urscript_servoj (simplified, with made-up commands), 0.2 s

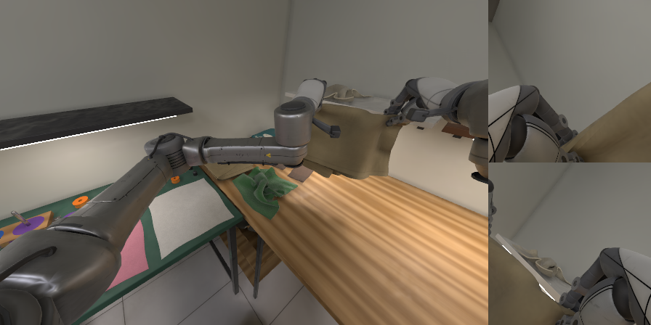R joints 122 88 -113 135 25 -58 103, 639 -252 357, 64 1 -77, 77 0 64, 3, tips 16 38 135, 26 56 136, 7 57 138, -11 55 132. L joints 80 32 -63 109 -5 -77 82, 710 -71 357, 82 -20 -53, -51 13 -85, 3, tips 16 -38 135, 26 -57 137, 9 -59 138, -11 -54 133. Torso joints 559. Base. Head 14 34. Camera 142 20 496, 80 20 -56, 24 -97 0
right: servoj([2.1295, 1.5400, -1.9762, 2.3635, 0.4397, -1.0170, 1.7906])
right: rq_move(248)
right: set_thumb([0.016, 0.038, 0.135])
right: set_index([0.026, 0.056, 0.136])
right: set_middle([0.007, 0.057, 0.138])
right: set_ring([-0.011, 0.055, 0.132])
left: servoj([1.4044, 0.5647, -1.0966, 1.9067, -0.0852, -1.3426, 1.4241])
left: rq_move(247)
left: set_thumb([0.016, -0.038, 0.135])
left: set_index([0.026, -0.057, 0.137])
left: set_middle([0.009, -0.059, 0.138])
left: set_ring([-0.011, -0.054, 0.133])
set_torso([0.559])
set_base([0.000, 0.000, 0.0000])
set_head([0.2426, 0.5899])

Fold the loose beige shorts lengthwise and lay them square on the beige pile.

right: servoj([2.1299, 1.5420, -1.9762, 2.3641, 0.4394, -1.0145, 1.7881])
right: rq_move(255)
right: set_thumb([0.023, 0.084, 0.110])
right: set_index([0.017, 0.027, 0.121])
right: set_middle([0.005, 0.038, 0.127])
right: set_ring([-0.011, 0.052, 0.131])
left: servoj([1.4038, 0.5648, -1.0967, 1.9067, -0.0880, -1.3433, 1.4250])
left: rq_move(255)
left: set_thumb([0.024, -0.086, 0.109])
left: set_index([0.018, -0.027, 0.122])
left: set_middle([0.005, -0.038, 0.127])
left: set_ring([-0.011, -0.052, 0.132])
set_base([0.000, 0.000, 0.0006])
set_head([0.2601, 0.5754])
